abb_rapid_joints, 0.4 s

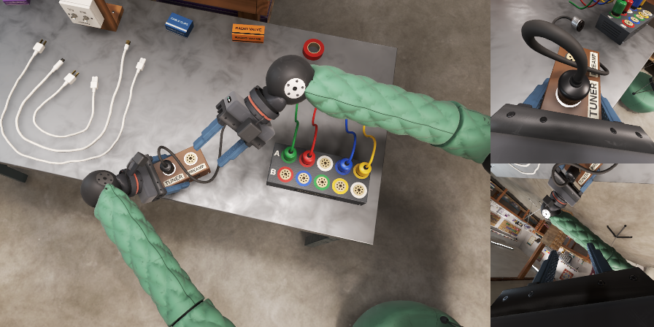R joints 73 2 -58 61 102 -62 -97, 937 299 270, -4 87 -49, -64 -40 -66, 56. L joints 66 26 -41 28 100 -98 79, 1018 379 20, -9 -80 -59, -99 11 0, 75. Torso joints 619. Camera 717 365 967, 23 -15 -96, -54 -84 1
T_ROB_R: MoveAbsJ [73.5,2.3,-58.5,61.3,101.9,-61.9,-97.3], vmax, fine, tool0;
T_ROB_R: g_MoveTo 55.5;
T_ROB_L: MoveAbsJ [65.7,26.2,-40.8,28.2,99.6,-97.8,79.4], vmax, fine, tool0;
T_ROB_L: g_MoveTo 75.0;
Set_torso [619.4];

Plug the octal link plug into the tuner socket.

T_ROB_L: MoveAbsJ [65.8,26.1,-41.2,28.5,99.2,-99.7,77.7], vmax, fine, tool0;
T_ROB_L: g_MoveTo 64.8;
